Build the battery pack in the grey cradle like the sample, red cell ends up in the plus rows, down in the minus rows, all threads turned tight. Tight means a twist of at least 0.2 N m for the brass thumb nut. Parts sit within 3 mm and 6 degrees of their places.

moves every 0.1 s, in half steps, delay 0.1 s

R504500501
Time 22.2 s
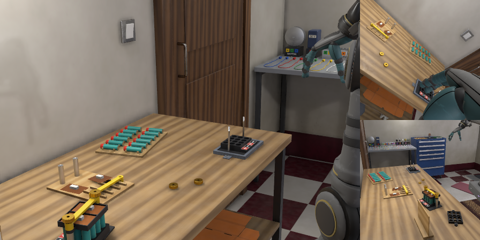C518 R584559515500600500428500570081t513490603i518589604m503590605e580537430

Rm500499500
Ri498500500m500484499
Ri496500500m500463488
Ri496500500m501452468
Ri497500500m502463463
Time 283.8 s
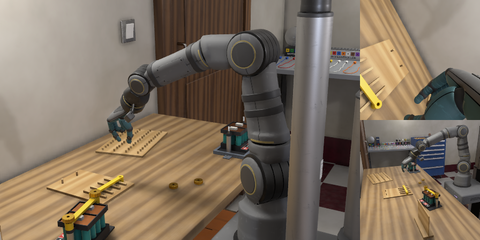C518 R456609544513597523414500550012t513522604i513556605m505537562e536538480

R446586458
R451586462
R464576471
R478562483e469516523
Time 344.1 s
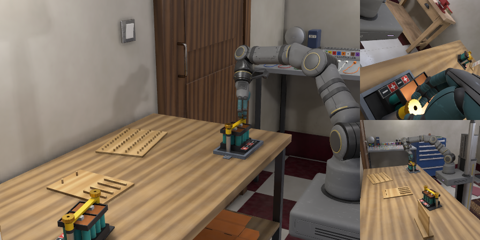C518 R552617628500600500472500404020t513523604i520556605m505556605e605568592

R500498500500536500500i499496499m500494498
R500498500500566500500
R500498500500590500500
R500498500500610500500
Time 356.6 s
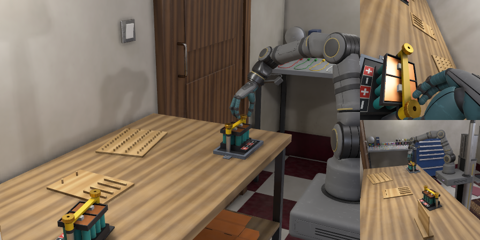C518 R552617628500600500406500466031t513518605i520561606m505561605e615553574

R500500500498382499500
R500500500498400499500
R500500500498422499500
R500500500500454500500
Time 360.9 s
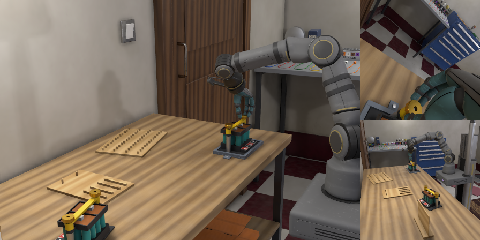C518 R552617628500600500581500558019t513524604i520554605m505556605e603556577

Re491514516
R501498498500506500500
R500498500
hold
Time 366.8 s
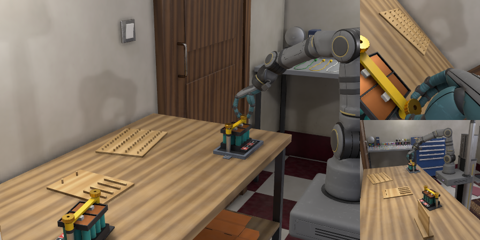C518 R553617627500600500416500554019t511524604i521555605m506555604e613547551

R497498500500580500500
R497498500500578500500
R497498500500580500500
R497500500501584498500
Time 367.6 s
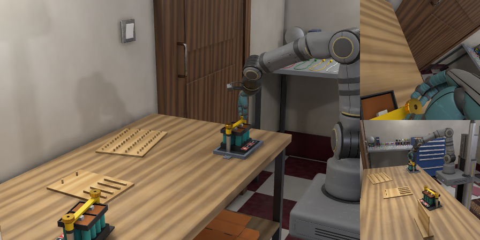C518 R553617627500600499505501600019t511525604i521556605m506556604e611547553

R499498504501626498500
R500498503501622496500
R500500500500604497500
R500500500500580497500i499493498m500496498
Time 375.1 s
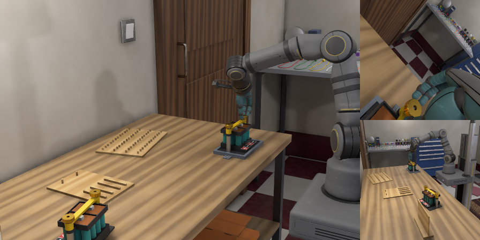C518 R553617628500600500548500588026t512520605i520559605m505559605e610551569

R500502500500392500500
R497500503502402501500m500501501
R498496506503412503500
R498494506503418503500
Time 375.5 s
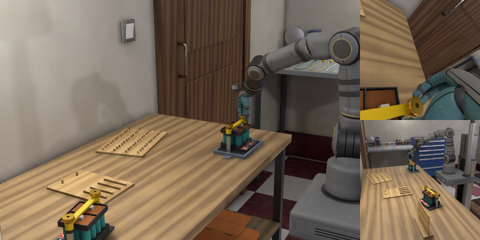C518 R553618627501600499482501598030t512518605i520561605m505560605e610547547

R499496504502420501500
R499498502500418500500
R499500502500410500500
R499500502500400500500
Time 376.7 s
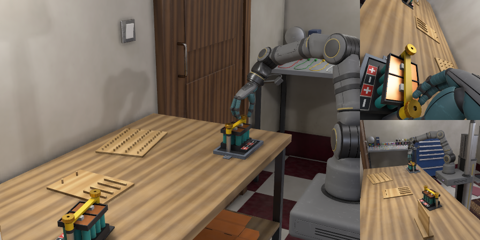C518 R553617628500600500410500457031t512518605i520561605m505561606e616554576

R500500500500494500500
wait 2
Rt501503500i500497500m500497500
Rt501506500i500495500m500494500
hold
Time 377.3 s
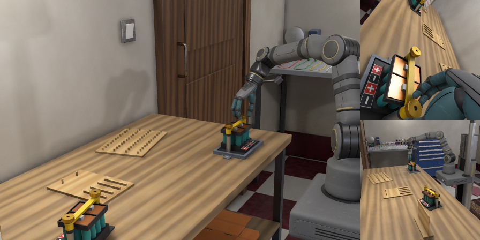C518 R553617628500600500413500452030t512518605i520561605m505561606e616555579

Rt500502500m500498500
Rt500505499i500498500m500497499
Rt501511497i500495499m500495498
R500500500500502500500t501513496i499494498m500493497
R500500500500516500500t501514496i499493498m500493497
R498498499500534500500m500492497
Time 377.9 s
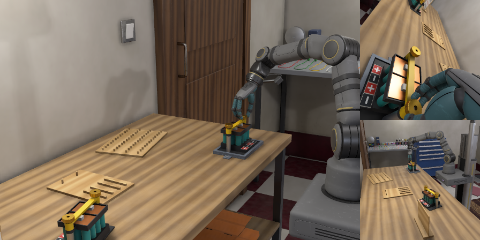C518 R553617628500600500412500452019t513524604i520555605m505556605e616555579

R498498499500562500500
R497498500500584500500t502514496
R499498502500606500500t503515496
R500498500500616500500
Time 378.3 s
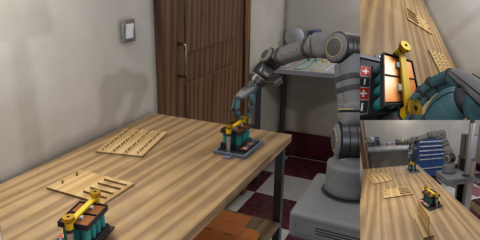C518 R553617628500600500403500474019t511524604i520555605m506555605e616551570

R500498500500620500500t504516495
R500498500502614501500
R499498502502596501500t505516495i499493498m499491497
R500498503502574501500
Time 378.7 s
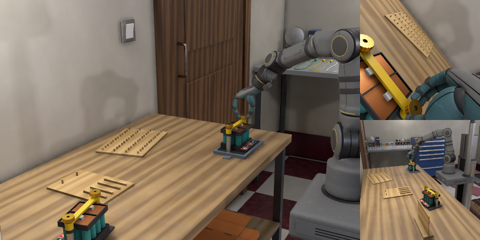C518 R553618627501600499413501549019t511524604i520555605m506556605e613547553

R500498503502546501500t506516495
hold
R499498502
Rt504515496i498494498m499492497
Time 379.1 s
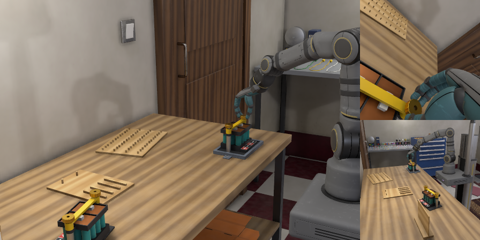C518 R553617628500600501434499575019t512524604i521555605m506555605e613546547

hold
Rt503511497i499495499m500494498
R499500502498490499500t501504499i500498499m500498499
R500500500498476499500t500499500i501500500m500501500
R500502500498456499500i500501500m500501500
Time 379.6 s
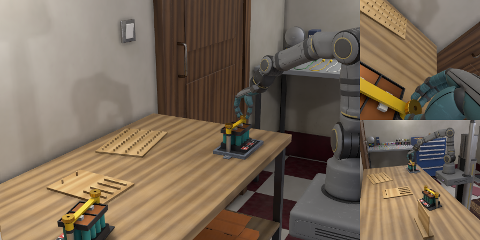C518 R553617628500600501433499575019t512523604i520555605m505556605e613546547

R500500500500442500500t500499500i500502500m500502500
R499500502500430500500t500498500i500503500m500503500
R499500502499424502500t500496500i500504500m500504500
R500500503499432502500t500496500
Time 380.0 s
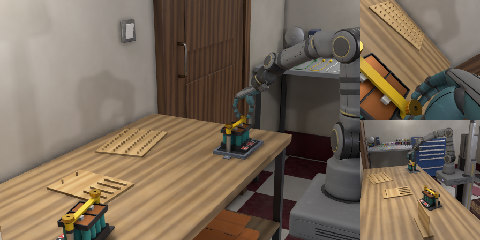C518 R553617627500600500414500551024t512521604i521557605m505558605e613547552

R502500501500446500500
R500500500500466500500
hold
hold
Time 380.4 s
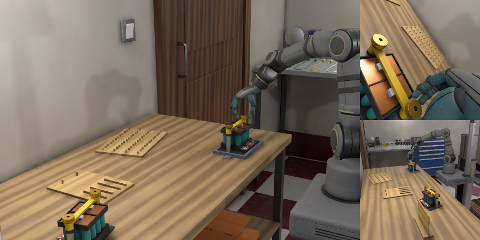C518 R553617628500600500402500520030t512518604i521560605m505561606e614548560

Rt501500500i499501500
hold
Rt501503500i500498500m500497500
Rt500505500i500496500m500494500
Ri500496500
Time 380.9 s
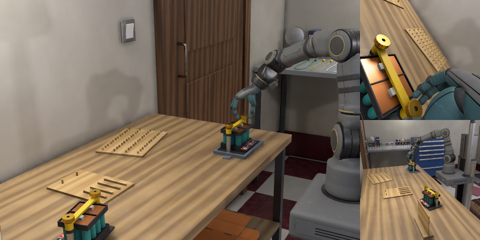C518 R553618627500600500401500515029t513519604i520560605m505560606e614548561

Rt500504500i500495500m500494500
Rt500502500i500496500m500499499
Rt500501500i500501500m500498499
Rt501514496i499495498m500492497
Rt502526490i498489496m499487494
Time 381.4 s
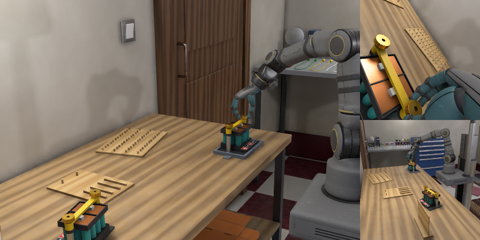C518 R553618627500600500401500516022t513522605i520556605m505556605e614548561

R499500502500502500500
R499500502500512500500m499487495
R499498502500526500500m500487495
R499498502500544500500t503525491i499489497m500486495
R499500502500560500500t504527488i498487496m500485493
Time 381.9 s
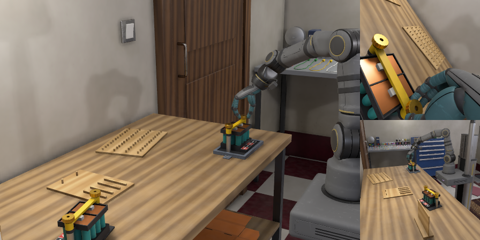C518 R553618627500600500402500522018t512524604i520554604m504555605e614548559

R499500502500570500500t506529487m500483492
R500500503500574500500t507528488i498489496m500484493
R500500503500568500500t508525490i498490497m500485494
R500498503502554501500t508523491i498491497m499487495
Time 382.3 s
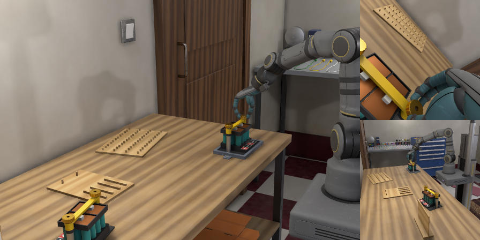C518 R552618627500600500417500557017t509525604i520553605m506555605e613547551

R500498503502534501500t507521492i498492497m499488495
Rt507519493i498493497
Rt508518494i498494498m499488495
Rm499489495
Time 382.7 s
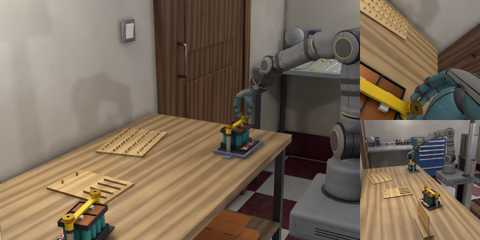C518 R552618627499600501434499575018t509524604i521553604m506555606e613546548

Rt509519494
R502500501498500499500t507515496i498495499m499491497
R503500503498490499500t500505499i500498500m500497499
R503500503498476499500t495499500i500501500m501500500
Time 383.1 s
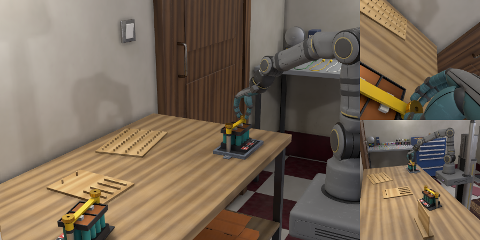C518 R552618627500600501434499575017t515524604i520553605m505556606e613546547

R503500503500458500500t495498500i501502500m501501500
R503500503500442500500t496498500i500502500m500501500
R500500503500430500500t497498500i500502500m500502500
R500500503500424500500t500495500i500505500m500505500
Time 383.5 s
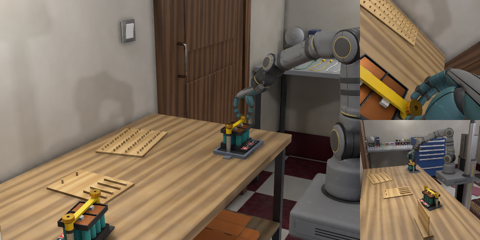C518 R553618627500600500420500560022t510522604i521556605m506558606e613546550

R499500502500432500500t501495500i499506500m500504499
R500500500499446502500t502497500i499504500
R500500500499466502500t502499500m500500499e508506531
Rt502500500
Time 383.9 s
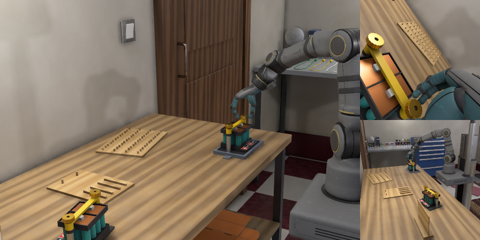C518 R553618628500600501403500523031t510517604i520561605m506562605e614548558

hold
hold
R499500502
Rt500503500i500498500m500498500
Rt500505500i500496500m500496500
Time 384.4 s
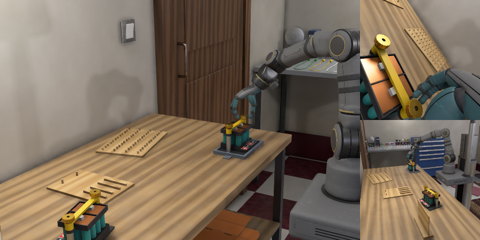C518 R553618628499600500401499516031t512517604i520561605m506561605e614548561

Rm500496500
Rt500504500i500496500m500496500
Rt500504500i500496500m500496500
Rt500499500i500496500m500495500
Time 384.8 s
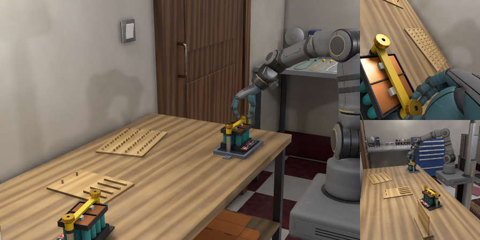C518 R553618628499600500401499516022t512522605i520556605m506557605e614548561

Rt501505499i500498500m499498500
Rt502519494i499493498m499492497
Rt504532486i498487495m499487493
Rt504534484i498485494m499484492
R499498502500502500500t505533484i498484494m499483492
R499498502500512500500
R499498502501526498500t505532485
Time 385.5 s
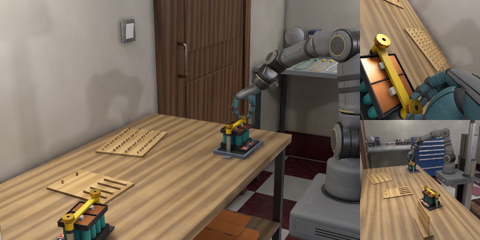C518 R553618628499600500401500516017t512525604i521554605m504555605e614548561

R499498502501544498500t505530486i497486495m500485493
R499498502500560500500t506527488i497488496m501486494
R499498502500572500500t507525490i497490497m501487495
R499498502500576500500t508522492i497491497m500488495
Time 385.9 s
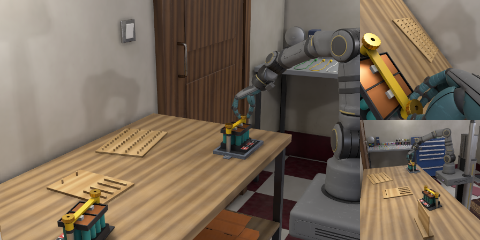C518 R553618628500600500407500537017t509525604i522553605m504555605e614547555

R500500500500568500500t507520493i497491497m499489496
R500500500500554500500t507519494i497492497
R500500503500534500500t507518494m500490496
Rt508518494
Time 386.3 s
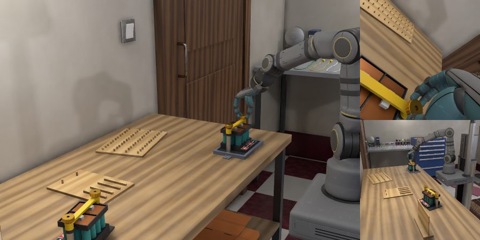C518 R552618627500600500429500571017t509525604i521554605m505556605e613546548

Rt509520493m500489495
Rt510522492i498491497m499488495
R502500501t510523492i498490497
R502500501499500502500t508518494i498492497m499490496
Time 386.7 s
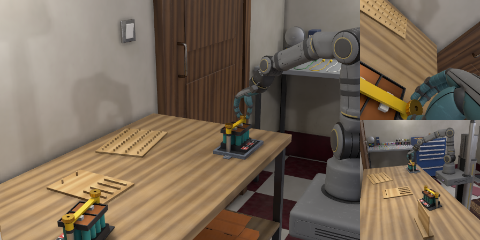C518 R552618627500600501434500575018t509524604i520554605m506556605e613546548

R500500503499490502500t503506499i499497499m500497499
R500500503499476502500t500499500i500501500m501500500
R500500503500456500500t500499500i500502500m501501500
R502500501500442500500t500498500i500502500m500502500
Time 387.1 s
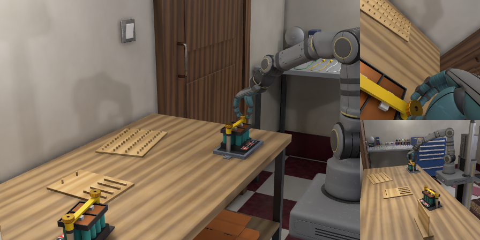C518 R552618628500600500428500569020t508523604i521555605m506557605e613546548

R502500501500430500500t500498500i500503500m500503500
R499500502500426500500t501494500i500505500m500505500
R499500502500432500500t502495500m500504500
R499500502500446500500t503497500m500501500
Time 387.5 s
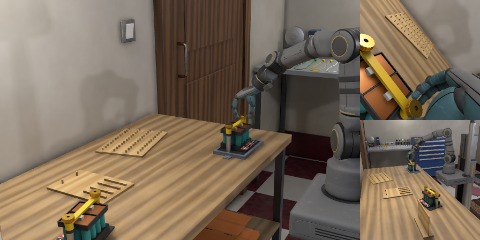C518 R553618628500600500406500535028t509519604i521559605m506561605e614547554

R502500501500466500500i499501501
Rt502500501
R500500500t502500500
hold
